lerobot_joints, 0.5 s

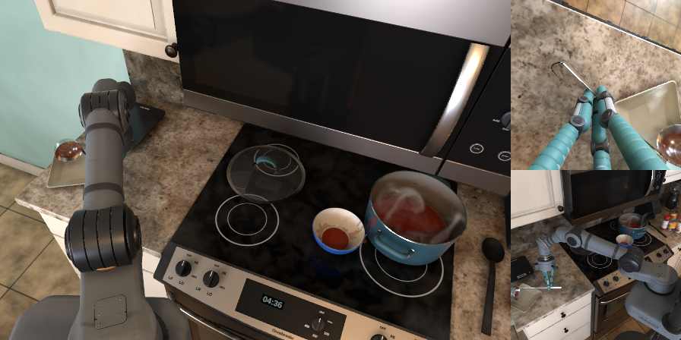R joints -16 4 74 53 -2 76 -57, 628 228 37, -22 26 -94, -58 74 34, 9. Torso joints 923. Base. Camera -168 -200 971, 68 -2 -73, 1 -100 3
{"j1.pos": -16.3, "j2.pos": 3.8, "j3.pos": 73.7, "j4.pos": 52.9, "j5.pos": -1.6, "j6.pos": 75.8, "j7.pos": -57.3, "grip.pos": 7, "t1.pos": 922.6, "forward.pos": 0.0, "left.pos": 0.0, "turn_left.pos": 0.0}

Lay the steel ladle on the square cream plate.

{"j1.pos": -17.3, "j2.pos": 4.5, "j3.pos": 72.4, "j4.pos": 57.9, "j5.pos": 1.1, "j6.pos": 71.2, "j7.pos": -57.3, "grip.pos": 0, "t1.pos": 922.6, "forward.pos": 0.0, "left.pos": 0.0, "turn_left.pos": 0.0}
